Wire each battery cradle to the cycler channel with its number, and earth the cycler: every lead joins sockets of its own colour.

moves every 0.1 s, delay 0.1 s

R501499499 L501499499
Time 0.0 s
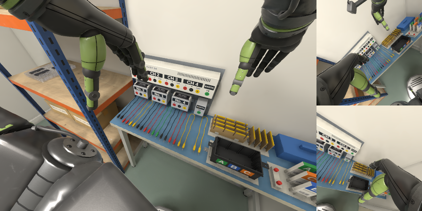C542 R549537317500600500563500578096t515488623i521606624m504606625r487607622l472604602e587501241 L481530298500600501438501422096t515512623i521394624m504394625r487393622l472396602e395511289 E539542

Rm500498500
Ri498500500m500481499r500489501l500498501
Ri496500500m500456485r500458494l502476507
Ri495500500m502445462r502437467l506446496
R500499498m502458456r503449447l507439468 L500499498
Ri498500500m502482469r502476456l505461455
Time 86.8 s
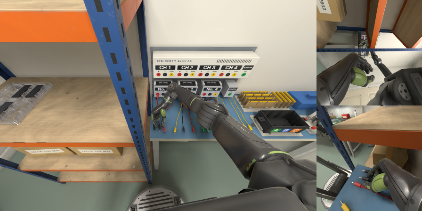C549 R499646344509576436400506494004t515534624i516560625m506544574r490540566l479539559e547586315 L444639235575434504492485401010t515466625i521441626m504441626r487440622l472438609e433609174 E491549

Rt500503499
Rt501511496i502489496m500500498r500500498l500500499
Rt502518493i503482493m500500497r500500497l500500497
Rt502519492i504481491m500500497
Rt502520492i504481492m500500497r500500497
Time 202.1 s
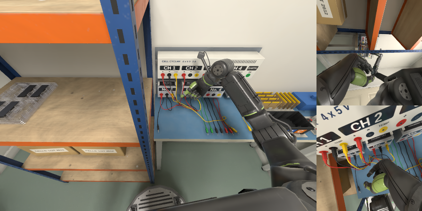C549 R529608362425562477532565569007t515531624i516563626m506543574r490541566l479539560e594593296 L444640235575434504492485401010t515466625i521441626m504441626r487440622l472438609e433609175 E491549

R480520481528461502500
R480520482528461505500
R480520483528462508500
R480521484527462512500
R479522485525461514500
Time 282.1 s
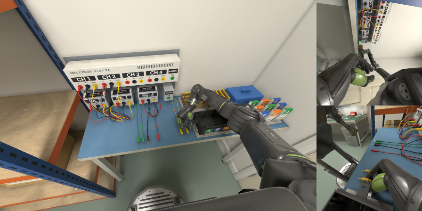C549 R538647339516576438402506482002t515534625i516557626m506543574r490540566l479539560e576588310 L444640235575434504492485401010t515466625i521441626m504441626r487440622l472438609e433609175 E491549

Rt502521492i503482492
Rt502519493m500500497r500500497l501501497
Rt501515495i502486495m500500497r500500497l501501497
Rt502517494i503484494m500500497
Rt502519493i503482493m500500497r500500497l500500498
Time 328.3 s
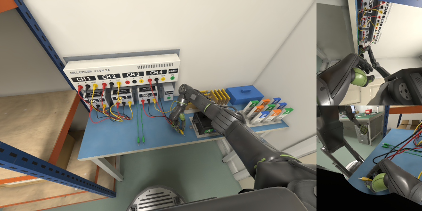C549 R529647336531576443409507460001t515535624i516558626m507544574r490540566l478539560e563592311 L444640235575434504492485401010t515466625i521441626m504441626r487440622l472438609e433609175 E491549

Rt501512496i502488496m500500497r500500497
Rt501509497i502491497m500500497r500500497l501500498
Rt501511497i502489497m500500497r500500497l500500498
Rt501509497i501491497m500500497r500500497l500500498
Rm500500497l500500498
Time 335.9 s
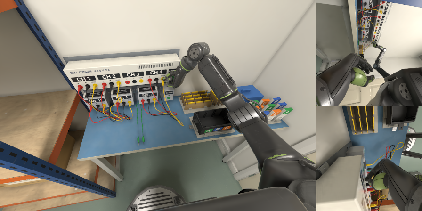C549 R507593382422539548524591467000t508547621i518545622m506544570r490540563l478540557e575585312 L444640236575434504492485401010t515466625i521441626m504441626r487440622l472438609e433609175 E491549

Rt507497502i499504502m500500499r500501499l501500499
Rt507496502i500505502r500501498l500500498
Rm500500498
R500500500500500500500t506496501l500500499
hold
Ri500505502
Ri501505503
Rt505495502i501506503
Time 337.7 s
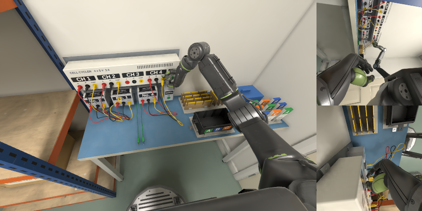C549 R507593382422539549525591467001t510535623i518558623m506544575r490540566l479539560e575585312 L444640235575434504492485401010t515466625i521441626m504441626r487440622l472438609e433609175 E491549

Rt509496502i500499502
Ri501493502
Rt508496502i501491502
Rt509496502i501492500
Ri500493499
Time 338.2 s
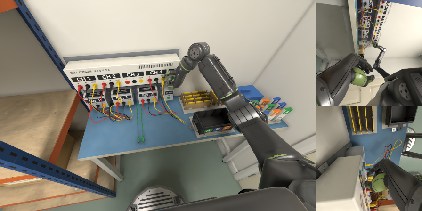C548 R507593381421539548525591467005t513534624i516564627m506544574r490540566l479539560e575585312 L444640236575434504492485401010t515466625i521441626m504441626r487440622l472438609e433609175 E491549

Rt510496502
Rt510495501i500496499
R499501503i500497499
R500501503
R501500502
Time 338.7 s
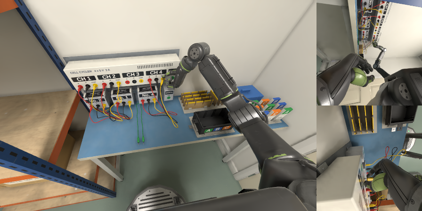C548 R507593381421539548525591467002t515534625i516558625m506544574r490540566l479539560e576585312 L444640236575434504492485401010t515466625i521441626m504441626r487440622l472438609e433609175 E491549

R504498499i499500500
R511494494i500502501e504505496
R516492490500495497500i500503501e504504496
R515492486502482491500t502498500
R510493486504471486500t494502499
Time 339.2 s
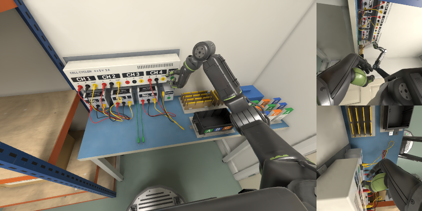C549 R511591377421540546527591468006t523530626i516560626m506544575r490540566l479539560e577587310 L444640235575434504492485401010t515466625i521441626m504441626r487440622l472438609e433609175 E491549

R504495488506464482500t493503499e505470512
R500497490508461479500t494503499e508458514
R498498491510462477500t497502500e509453512
R496498490512463477500e501459511
R494499489513464476500e496469508
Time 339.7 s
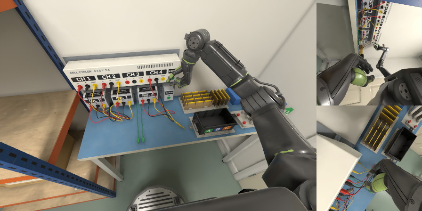C549 R513590369427568499567573515004t516533625i516560626m506544575r490540566l479539560e581570315 L444640235575434504492485401010t515466625i521441626m504441626r487440622l472438609e433609175 E491549

R492501489516466475500e494472507
R489502488519467474500e494478505
R488503488521469474500
R488504488523471475500
R488506489523470477500
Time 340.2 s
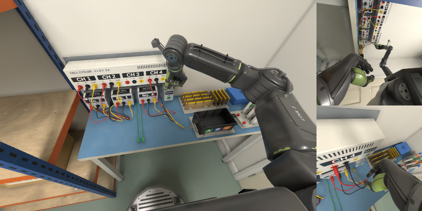C549 R510593363471596495563523574004t515534625i516560626m506544575r490540566l479539560e578557319 L444640235575434504492485401010t515466625i521441626m504441626r487440622l472438609e433609175 E491549

R486508491519467481500
R487511495513466484500e504496499
R489512501508469486500
R492514506505476490500t500504499i500497499e505506498
R496517510502488496500t500510497i501491497m500500498r500500499l500500499
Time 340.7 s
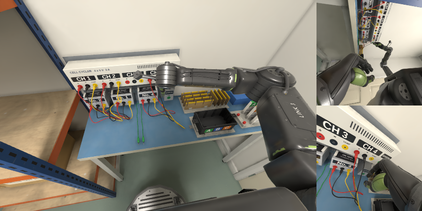C549 R504598361500599515512486598004t515534625i516560626m506544575r490540566l479539560e578554319 L444640235575434504492485401010t515466625i521441626m504441626r487440622l472438609e433609175 E491549

R499519511t500504499i500496499m500500499r499500500l501500500
R499514511t500509497i501492497m500500498r500500498l500500498
R499508511t501513495i502488495m500500497r500500497l500500497
R499503511500500500500t502515494i503486494l501500497
R500500510t501506498i501494498m500500497r500500497l501501497
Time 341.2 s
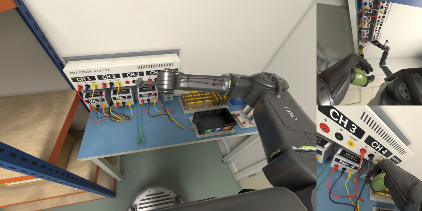C549 R503605367501599515506485599000t515542622i517553623m506544572r490540564l479539558e577559319 L444640235575434504492485401010t515466625i521441626m504441626r487440622l472438609e433609175 E491549

R500499510t500497501i499503502m500500497r500500497
R500499509m500500497l500500498
R501500507t500496501i499504501m500500505r500500505l500499504
R502500505t500496501i500503501
R504498504r500501504
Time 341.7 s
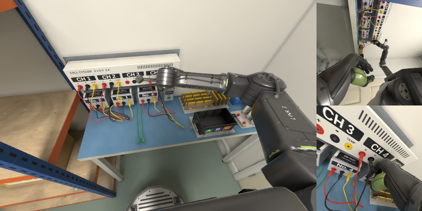C549 R503606372501599515506485599000t515539623i516556625m506543571r490540563l479539557e576559319 L444640235575434504492485401010t515466625i521441626m504441626r487440622l472438609e433609175 E491549

R504495502r500500502
R502493501l500500501
R498494500
R495496499
R494499499i500499500
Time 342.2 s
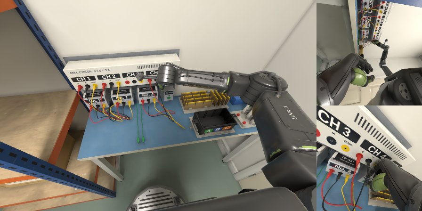C549 R503604373501599515506485599000t515537624i516558626m506544574r490540566l479539560e576559319 L444640235575434504492485401010t515466625i521441626m504441626r487440622l472438609e433609175 E491549

R496502500
R499505501t500501500i500499499
R502504501
R504502497
R504499487
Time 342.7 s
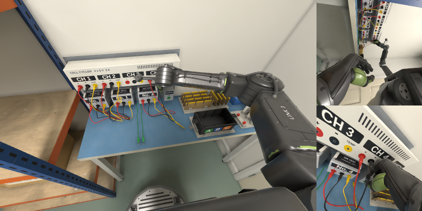C549 R502605373501599515506485599000t515537624i516556625m506544574r490540566l479539560e575559319 L444640235575434504492485401010t515466625i521441626m504441626r487440622l472438609e433609175 E491549

R505495479e510497497
R508490477e511492497
R513486479
R519484482
R521482486
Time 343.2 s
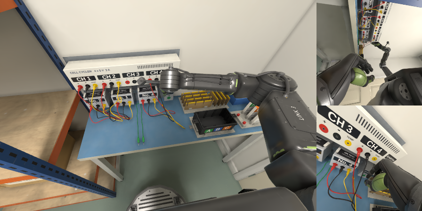C549 R507601363501599516506484599000t515538624i516557625m506544574r490540566l479539560e581557318 L444640235575434504492485401010t515466625i521441626m504441626r487440622l472438609e433609175 E491549

R518486490
R513491495
hold
R501499500
hold
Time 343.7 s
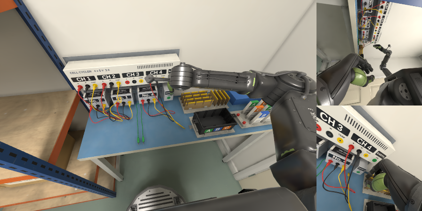C549 R514596359501599516506484599000t515538624i516557625m506544574r490540566l479539560e588555314 L444640235575434504492485401010t515466625i521441626m504441626r487440622l472438609e433609175 E491549

R500499500
R501502501500502501500t500491500i499509500
R504509505501506504500
R508519509501514509500
R512530513502525515500
R512535516499532521500e498525497
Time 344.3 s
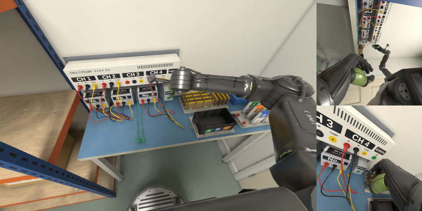C549 R516602362494598517522485596010t515529624i516565625m506544574r490540566l479539560e589558314 L444640235575434504492485401010t515466625i521441626m504441626r487440622l472438609e433609175 E491549

R510534516492533526500
R508530514489533529500
R506529511490533531500
R504527510493533531500
R502526509496534531500e504525488
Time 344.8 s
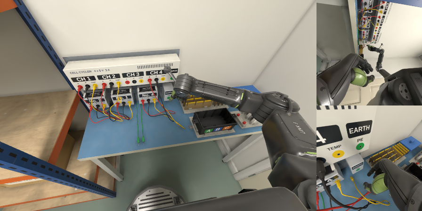C549 R519619370456588518572523565011t515529624i516565625m506544574r490540566l479539560e590572310 L444640235575434504492485401010t515466625i521441626m504441626r487440622l472438609e433609175 E491549

R497528508499531527500e500524490
R490533510501525521500
R486533511501516513500
R485526510501508506500
R488516507
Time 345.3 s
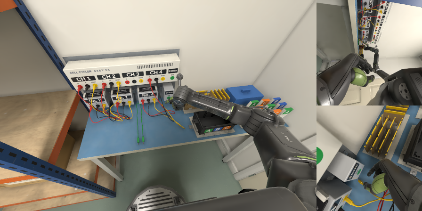C549 R514635376438567540578554530011t515529624i516565625m506544574r490540567l479539560e587586306 L444640235575434504492485401010t515466625i521441626m504441626r487440622l472438609e433609175 E491549

R494507502500500500500
R499501500
hold
hold
R494506502
R489512504
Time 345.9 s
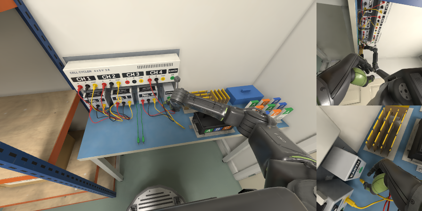C549 R512638377438567541578555529011t515529624i516565625m506544574r490540566l479539560e583588307 L444640235575434504492485401010t515466625i521441626m504441626r487440622l472438609e433609175 E491549

R488513505
R491508505
R495505503
R497503502
hold
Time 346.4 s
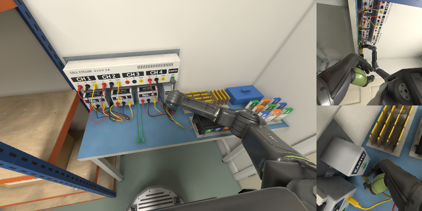C549 R507643380438567541578555529011t515529624i516565625m506544574r490540566l479539560e577591308 L444640235575434504492485401010t515466625i521441626m504441626r487440622l472438609e433609175 E491549

hold
Rt500504500i500496500
hold
Ri500496500
Rt500503500i500496500
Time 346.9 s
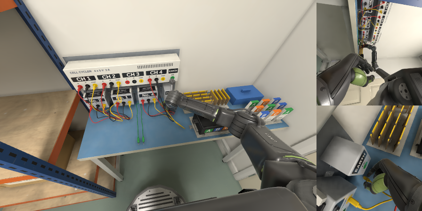C549 R506643380438567541578555529007t515531624i516563625m506544574r490540566l479539560e577591308 L444640235575434504492485401010t515466625i521441626m504441626r487440622l472438609e433609175 E491549

Rt500503500i500496500
Ri500496500
Rr500501499
Rt500507498i501493497m500500498r500500498l500501498
Ri501492497m500500497r500500497l501500497
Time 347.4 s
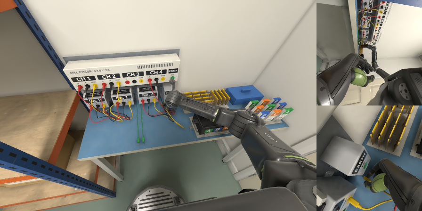C549 R507643380438567541578555529003t515533624i516559626m506544574r490540566l479539560e577591308 L444640235575434504492485401010t515466625i521441626m504441626r487440622l472438609e433609175 E491549

Rt501510497i502491497m500500497r500500497l501500497
Ri501492498m500500497r500500497l501501497
Rt501507498i501493498m500500497r500500497l501500497
R500500500i500497499m500500497r500500497l500500498
Rt499489502i498512502m500500502r499501504l500499504
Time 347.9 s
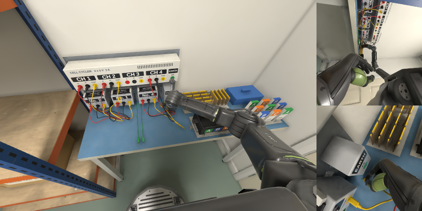C549 R507643380438567541578555529000t516540622i517552624m506544570r490540562l479540556e577591308 L444640235575434504492485401010t515466625i521441626m504441626r487440622l472438609e433609175 E491549

Rm500500502r499501504l499501504
Rm500501503l500501503
Rm500500502r500500502l500500502
Rl500499501
hold
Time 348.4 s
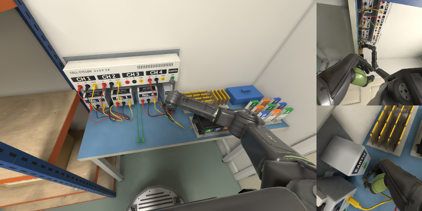C549 R506643380438567541578555529009t515530624i515563626m506545572r490541565l479540558e577591308 L444640235575434504492485401010t515466625i521441626m504441626r487440622l472438609e433609175 E491549

R500499500500500499500m500499501
R499500499501498494500e495495505
R498501498501496490500m500500501l501500500
R498502498501497492500
R498504497
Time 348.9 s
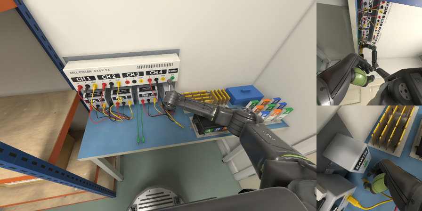C549 R506644380441570540581550532010t515529624i515564626m506544574r490540566l478539560e575589309 L444640235575434504492485401010t515466625i521441626m504441626r487440622l472438609e433609175 E491549

R499503498500500499500
hold
hold
R498500499503498498500
R495501498506496496500
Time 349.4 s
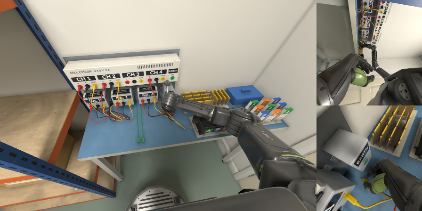C549 R506645379444573540583545533010t515529624i515564626m506544574r490540566l479539560e574590309 L444640235575434504492485401010t515466625i521441626m504441626r487440622l472438609e433609175 E491549

R495502498508496495500
R498503498508496495500i500501500
R499503499505497497500
hold
hold
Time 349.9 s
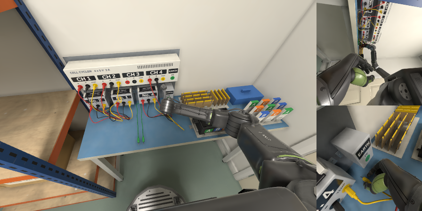C549 R504646378447572545583534543009t515529624i515563625m506544574r490540566l479539560e573591309 L444640236575434504492485401010t515466625i521441626m504441626r487440622l472438609e433609175 E491549

Rt500505500i500497500
Ri500496500
Rt500505500
Ri500496500
Rt500499500i500496501
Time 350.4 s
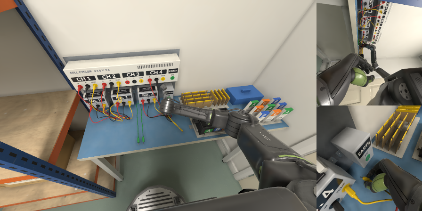C549 R504646378447572545583534544004t515533625i516559625m506544574r490540566l479539560e573591309 L444640235575434504492485401010t515466625i521441626m504441626r487440622l472438609e433609175 E491549

Rt500504499i500498500
Rt501513496i501492496m500500498r500500498l500500498
Rt502521493i503486493m500500497r500500497
Rt502515495i502489495m500500497l501500497
Rt501509498i501493498m500500497r500500497
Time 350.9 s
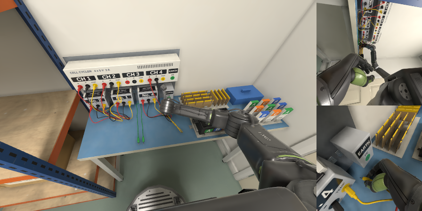C549 R504647378447572544583534543000t514536624i516557625m506544573r490540564l479539558e573592309 L444640235575434504492485401010t515466625i521441626m504441626r487440622l472438609e433609175 E491549

Rm500500497r500500497l501501497
Rm500500497
Rm500500497r500500497l500500498
Rt502510497m500500497l500500498
R503497498i502492497m500500497r500501497l500500498
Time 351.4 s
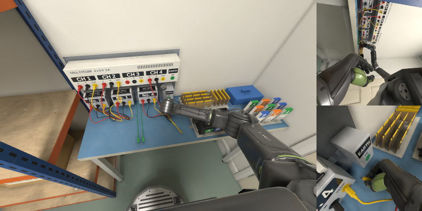C549 R504646378447572545583535543000t514536624i516557625m507544568r490540561l479540555e573592309 L444640235575434504492485401010t515466625i521441626m504441626r487440622l472438609e433609175 E491549

R506491494e508503495
R511480489501502500500m500500497r500501498l500501498e513503493
R515466484501505500500e517498495
R517456482499508502500t502510497i501490497m500501498r500501498e517499494
R515452484497509507500t502512496i501488496l500501499
